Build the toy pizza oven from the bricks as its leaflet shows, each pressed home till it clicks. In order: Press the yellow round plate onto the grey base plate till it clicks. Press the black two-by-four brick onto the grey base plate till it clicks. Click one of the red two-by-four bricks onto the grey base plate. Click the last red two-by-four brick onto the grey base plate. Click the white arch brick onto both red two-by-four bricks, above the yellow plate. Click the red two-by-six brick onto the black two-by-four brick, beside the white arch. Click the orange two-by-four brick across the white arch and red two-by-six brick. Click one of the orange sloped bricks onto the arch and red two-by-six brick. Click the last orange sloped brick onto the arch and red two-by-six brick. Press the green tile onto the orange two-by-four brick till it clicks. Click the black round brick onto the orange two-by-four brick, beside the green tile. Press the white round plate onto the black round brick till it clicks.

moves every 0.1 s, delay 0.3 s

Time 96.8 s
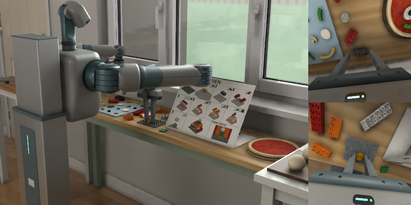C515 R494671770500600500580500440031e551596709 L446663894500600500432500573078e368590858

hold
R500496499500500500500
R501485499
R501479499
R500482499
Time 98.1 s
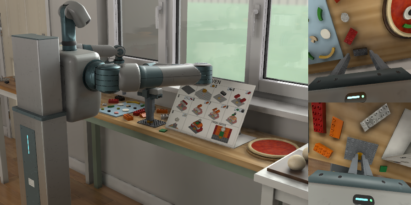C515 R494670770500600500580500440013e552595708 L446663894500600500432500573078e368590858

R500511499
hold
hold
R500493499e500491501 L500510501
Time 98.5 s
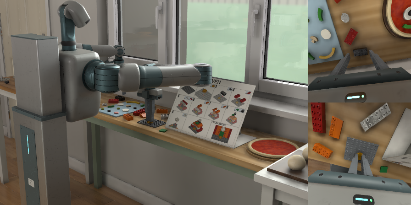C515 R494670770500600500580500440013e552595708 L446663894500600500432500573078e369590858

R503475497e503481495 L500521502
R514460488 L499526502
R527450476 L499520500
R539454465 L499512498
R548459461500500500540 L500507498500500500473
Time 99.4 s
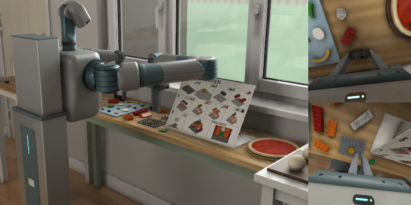C515 R505654762500600500580500440020e556585694 L445672895500600500432500573064e369595858

R554462466499500500539e501487448
R555461467e499488452
R555461467e497488457
R555460467
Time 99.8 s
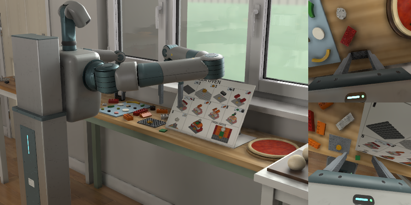C515 R522642751499600501580501440100e559580674 L446672895500600500432500573062e369595858

R554461467500500499500
R552462468
R546467472
R537472477
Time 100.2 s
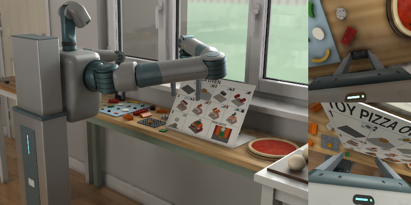C515 R540630740499600500580501440128e558576658 L446672895500600500432500573062e369595858

R524482485
hold
hold
hold
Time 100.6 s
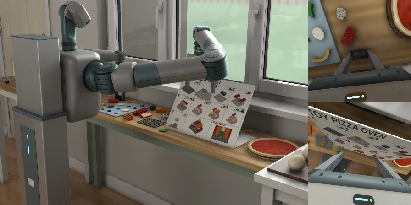C515 R556619731499600501580501440128e557574648 L446672895500600500432500573062e369595858

hold
hold
hold
R498499500
hold
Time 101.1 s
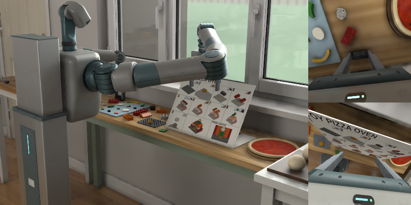C515 R559617729500600500580500440128e557574647 L446672895500600500432500573062e369595858

R498499501
hold
hold
hold
L500487498
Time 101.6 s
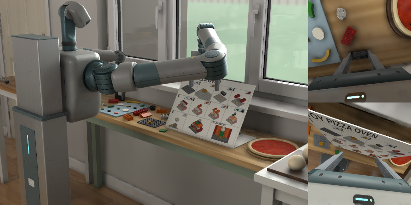C515 R559617729500600500580500440128e557573647 L446672895500600500432500573062e369595858

L502474494
L511467477
L520470458e505485500
L528480441500499500500e510489499
L532487434e516490499
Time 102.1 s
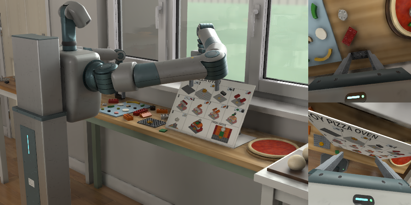C515 R559617729500600500580500440128e557573648 L446668894500600500432500573062e369594858

L533494431500498500500e522497499
L533496431e526499498
Re500498501 L533497431499498500500e531500497
L533498431e535499496
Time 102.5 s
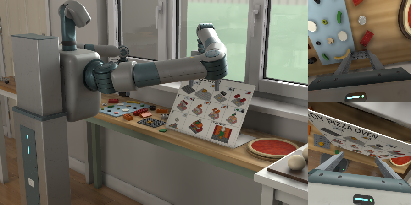C515 R559617729500600500580500440128e557573648 L455662876500600500431500573062e371589858

R499499499 L533498431499498500500
L533498431
L533499431500498500500
L533498431
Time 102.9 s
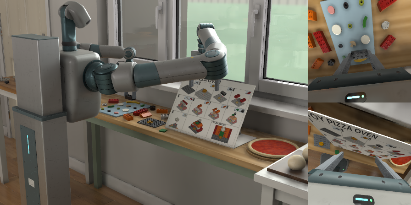C515 R559617729500600500580500440128e557573648 L466661854500600500430500571062e379589857

L533499431499498500500e548501487
L533498431e551500484
L533498431499498499500e552498481
L533498431
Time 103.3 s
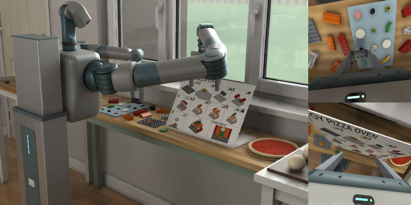C515 R559617729500600500580500440128e556573647 L477661832500600501428499570062e393589854

L532499431500498499500
L533500431
L532502431500498500500
L531506434
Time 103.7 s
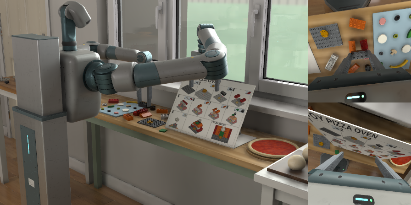C515 R559617729500600500580500440128e556573647 L487660810500600500427500568062e409588849

L526511444e545508469
L520515457499499499500e532509476
L511512475
L504508488
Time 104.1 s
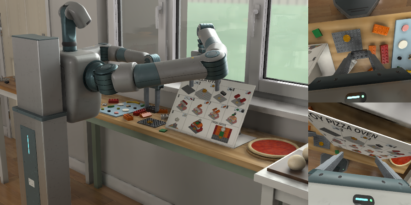C515 R559617729500600500580500440128e556573648 L498662788499600500426499567062e427589839

L501502496
hold
hold
L499499500
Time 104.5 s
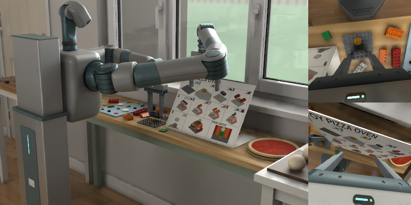C515 R559617729500600500580500440128e557573648 L502665780500600500425500566062e435591832

hold
hold
L498500502
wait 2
L498499501
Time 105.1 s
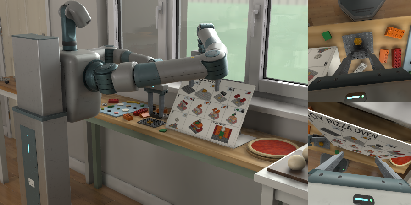C515 R559617729500600500580500440128e556573647 L502665779500600499425500566062e435591832

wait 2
L499503498
L499507497501501500500
L499509497
L499507498
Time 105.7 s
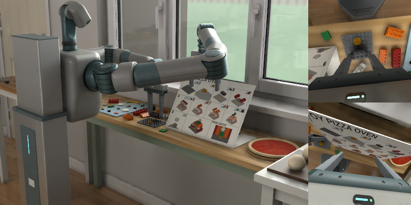C515 R559617729500600500580500440128e556573647 L502666780500600500425500566062e435591833

L499506499
L498505500
L498505500
L499504500
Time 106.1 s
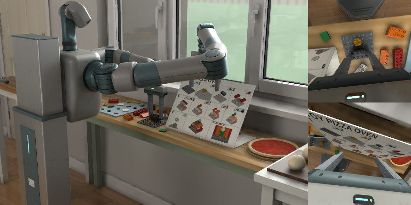C515 R559617729500600500580500440128e556573647 L502668779500600500426500567062e436593832

hold
hold
L499504500500500500510
L499504500500500500508
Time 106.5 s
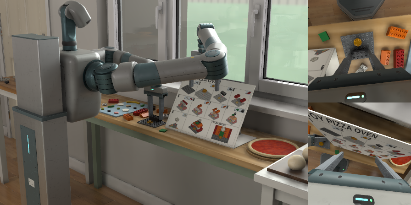C515 R559617729500600500580500440128e556573647 L502669779500600500426500567062e436594832

L499499500
L498483500
L498470500
L499472500
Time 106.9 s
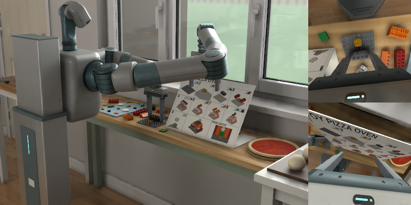C515 R559617729500600500580500440128e556573648 L502671779500600500426500567071e436594832

L499485500500500500472
L499499500
L499507500
L499512500
